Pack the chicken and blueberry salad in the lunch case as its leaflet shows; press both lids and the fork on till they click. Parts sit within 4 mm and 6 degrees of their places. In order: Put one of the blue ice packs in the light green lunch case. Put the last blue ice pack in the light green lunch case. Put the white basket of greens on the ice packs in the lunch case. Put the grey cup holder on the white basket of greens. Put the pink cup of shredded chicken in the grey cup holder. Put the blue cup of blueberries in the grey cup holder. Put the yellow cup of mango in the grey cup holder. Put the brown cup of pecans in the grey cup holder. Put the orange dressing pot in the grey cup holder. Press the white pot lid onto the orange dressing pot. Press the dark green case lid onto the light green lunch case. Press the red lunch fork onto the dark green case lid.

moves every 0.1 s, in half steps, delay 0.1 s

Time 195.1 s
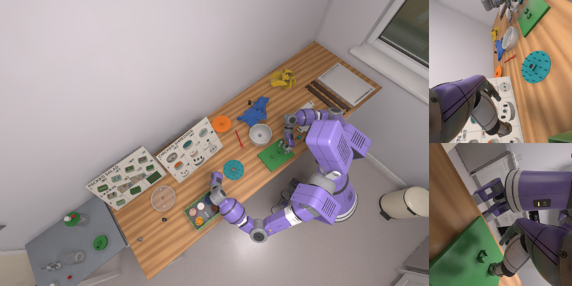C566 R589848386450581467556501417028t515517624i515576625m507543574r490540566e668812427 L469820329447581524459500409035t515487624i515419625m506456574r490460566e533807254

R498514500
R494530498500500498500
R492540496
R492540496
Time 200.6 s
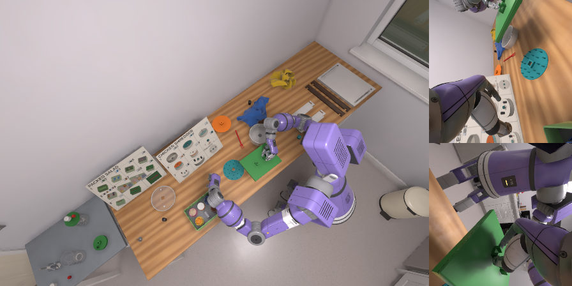C566 R551814359447575460561500420008t515531624i516562625m507545563r490543556e618812419 L465820326447581524458500409035t515487624i515419625m506456574r490460566e530808251

B505523500
B505525500
B505527499
B506530499
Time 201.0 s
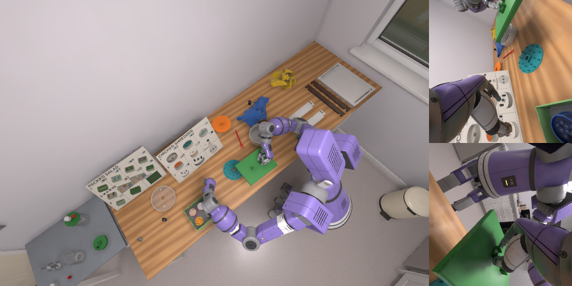C566 R543814352447575460561500420008t515531624i516562625m507545563r490543556e611812412 L457820318447581524458500409035t515487624i515419625m506456574r490460566e523808244

B507532500
B507534500
B507535500
B508537499
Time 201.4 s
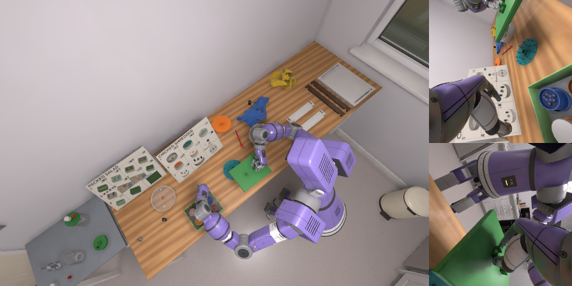C566 R533814342447575460561500420008t515531624i516562625m507545563r490543556e601812403 L447820309447581524458500409035t515487624i515419625m506456574r490460566e512808235

B508538499
B508539499
B508539500
B508539500
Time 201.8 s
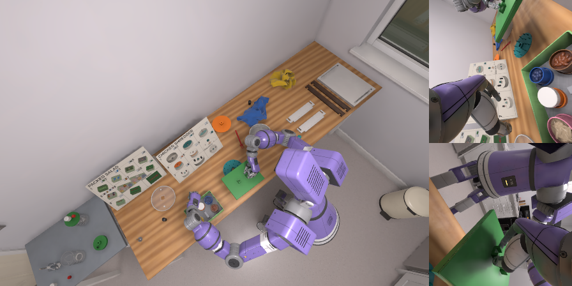C566 R521814331447575460560500420008t515531624i516562625m507545563r490543556e589812391 L434820298447581524458500409035t515487624i515419625m506456574r490460566e500808224

B508539499
B508540499
B508540499
B508539500
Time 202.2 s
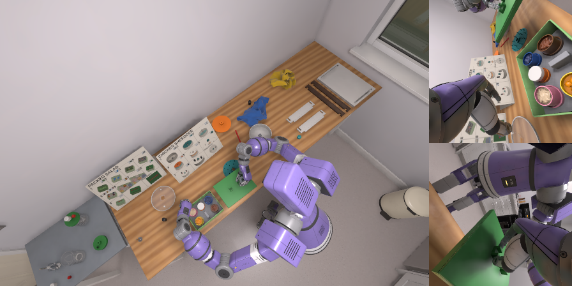C566 R508814319447575460560500420008t515531624i516562625m507545563r490543556e576812379 L422820286447581525458500409035t515487624i515419625m506456574r490460566e487808212

L500500500 B508537500
B508536499
B507534499
B507533500
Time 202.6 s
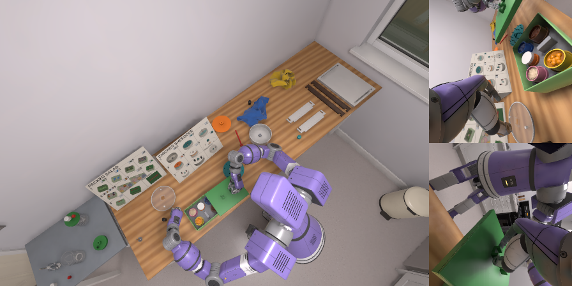C566 R496814308447575461560500420008t515531624i516562625m507545563r490543556e564812368 L410820275447581525458500409035t515487624i515419625m506456574r490460566e475808201

B507532500
B506529499
B505527499
B505525500
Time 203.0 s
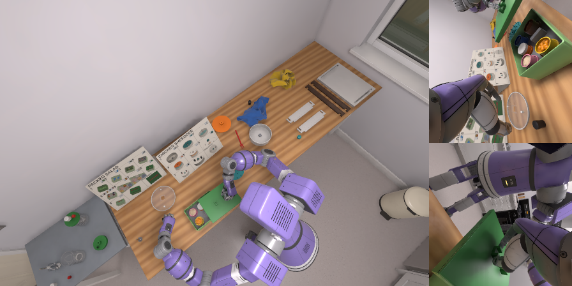C566 R486814299447575461560500420008t515531624i516562625m507545563r490543556e554812359 L400820266447581525458500409035t515487624i515419625m506456574r490460566e465808192

B504522500
B504519500
B504516500
B503513500
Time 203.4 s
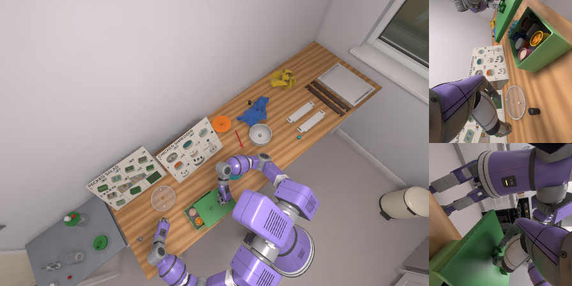C566 R480814293447575461560500420008t515531624i516562625m507545563r490543556e547812352 L393820260447581525458500409035t515487624i515419625m506456574r490460566e458808185

B502510499
B501507499
hold
hold
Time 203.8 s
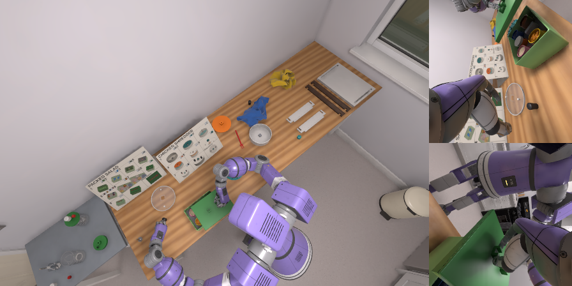C566 R477814290447575461560500420008t515531624i516562625m507545563r490543556e544812349 L390820257447581525457500410035t515487624i515419625m506456574r490460566e454808182

hold
hold
hold
hold
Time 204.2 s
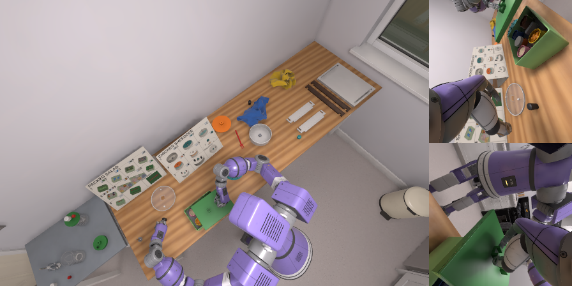C566 R477814290447575461560500420008t515531624i516562625m507545563r490543556e544812349 L390820257447581525457500410035t515487624i515419625m506456574r490460566e454808182

R494506500
R486512500
R476520498502498498500
R466528498
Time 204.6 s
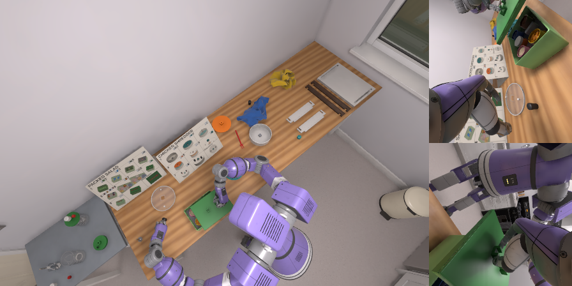C566 R475816290447575461560500420008t515531624i516562625m507545563r490543556e543813348 L390820257447581525457500410035t515487624i515419625m506456574r490460566e454808182

R460536498502498498500
R456540498502498496500
R456534498
R456528496502498498500
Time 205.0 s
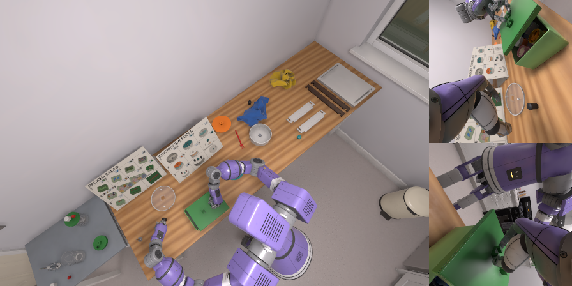C566 R466824290450577461562500421008t515531624i516562625m507545563r490543556e537813344 L390820257447581525457500409035t515487624i515419625m506456574r490460566e454808182

R464516498
R470508498502500498500
hold
R496500500
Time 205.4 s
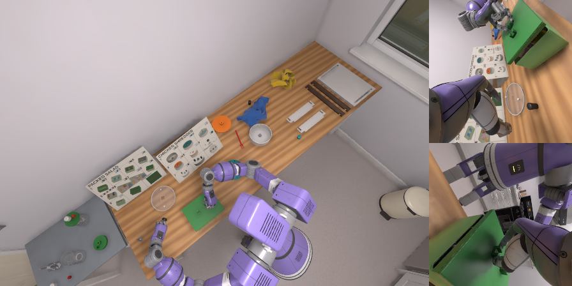C566 R459827289452578461562500422008t515531624i516562625m507545563r490543556e531812340 L390820257447581525457500409035t515487624i515419625m506456574r490460566e454808182

R500500500500500502500
hold
hold
R500502500
R502506502498498500500t506541479
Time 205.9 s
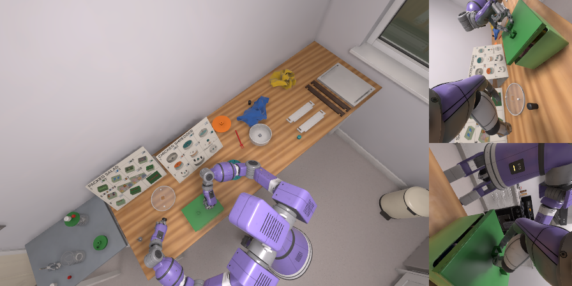C566 R459827289451578461562500422008t515531624i516562625m507545563r490543556e530812340 L390820257447581525457500410035t515487624i515419625m506456574r490460566e454808182

R502516502
R502522500
R500524498
R500520500
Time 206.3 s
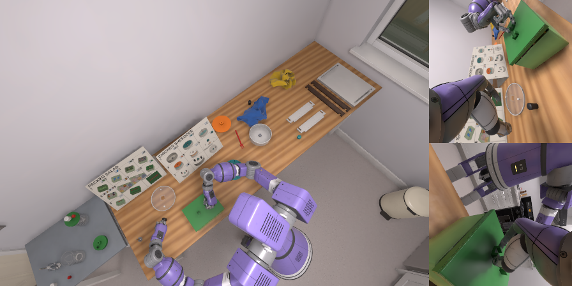C566 R459830289452578460563499422008t516531624i516562625m507545563r490543556e531814340 L390820257447581525457500410035t515487624i515419625m506456574r490460566e454808182

R500514500
R500510500
R500506500
hold
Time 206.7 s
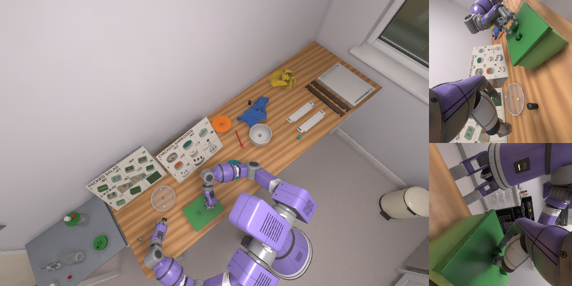C566 R459833289451578460563499422008t516531624i516562625m507545563r490543556e532815339 L390820257447581525457500410035t515487624i515419625m506456574r490460566e454808182

hold
R500504500
R498508500
R498512498
R498514498
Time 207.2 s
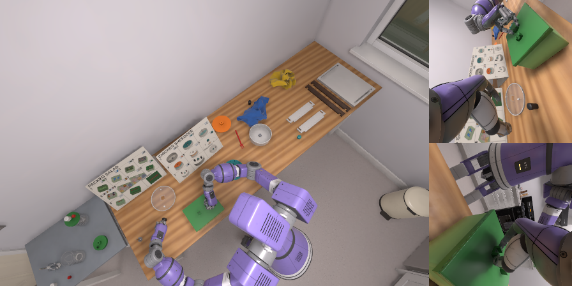C566 R459834289451577460563500422008t515531624i515563625m507545563r490543556e532815339 L390820257447581525457500410035t515487624i515419625m506456574r490460566e454808182

R496516498
R496520496
R496524496
R496526496
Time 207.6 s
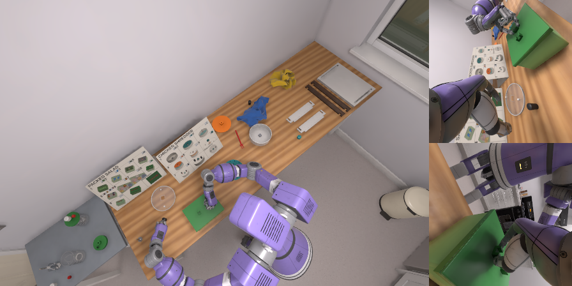C566 R459834289451577460563500422008t514531624i515563625m507545563r490543556e532815339 L391820257447581525457500410035t515487624i515419625m506456574r490460566e454808182

R494528494
R494530494
R494530494
R494528494
R496518496
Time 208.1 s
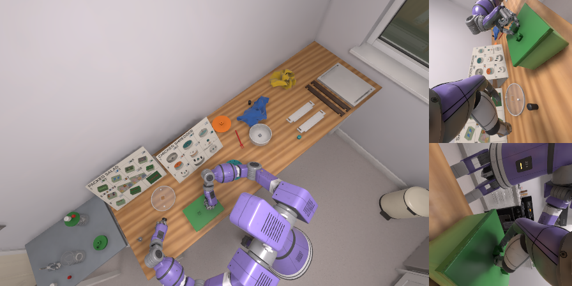C566 R459835289450577459563499422007t514532623i515564625m507545563r490543556e532816339 L391820257447581525457500410035t515487624i515419625m506456574r490460566e454808182

R498506496
R500498498
R502494498
R502494498
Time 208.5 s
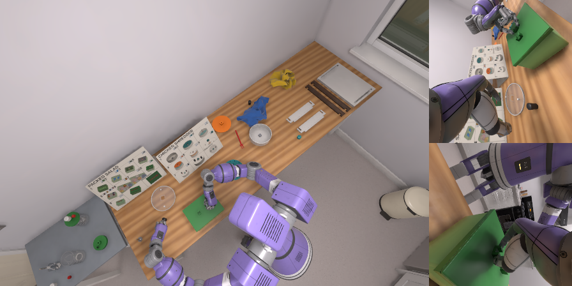C566 R459834289451578460563499422008t515532623i515564625m507545563r490543556e532816339 L390820257447581525457500409035t515487624i515419625m506456574r490460566e454808182

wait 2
R502496500t504540479
Rt503532486i506468485
R502498500t501511497i502488497
Rt500499500i500501500
R500500500t500499500i500501500
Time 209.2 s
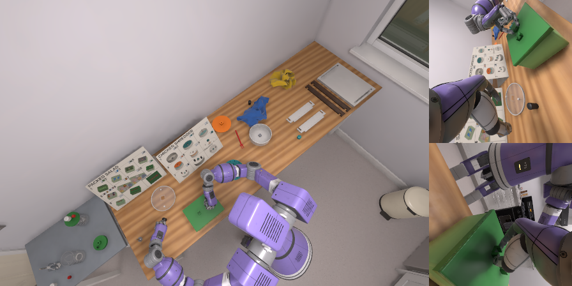C566 R459834289451578460563499422009t515531624i516564625m507545563r490543556e532815339 L390820257447581525457500410035t515487624i515419625m506456574r490460566e454807182

R500502500t500499500i500502500
Rt500499500i500502500
R500504500t500494500i500505500m500500502r500499501
Rt500490500i500508500m500499506r500499505
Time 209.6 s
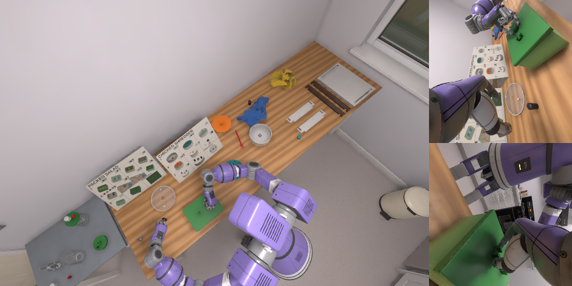C566 R459834289451578460563499422013t515528624i516567625m507545563r490543556e532815339 L390820257447581525457500410035t515487624i515419625m506456574r490460566e454807182

Rt500493500i500505500r500498506
Rm499500506r500498506
Rm499500505r500499505
R500498500t500499500i500502500m499500505
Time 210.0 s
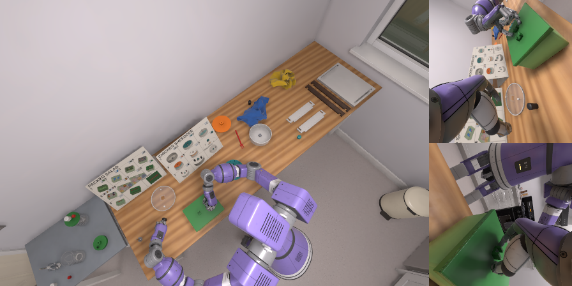C566 R459834289451578460563499422023t515520624i515573625m506544570r490540563e532815339 L390820257447581525457500410035t515487624i515419625m506456574r490460566e454808182

R502484500500502500500m500500502r500500502
R504470504500504500500m500500502r500500501
R514468528500514498500m500500501
R524474554498526498500
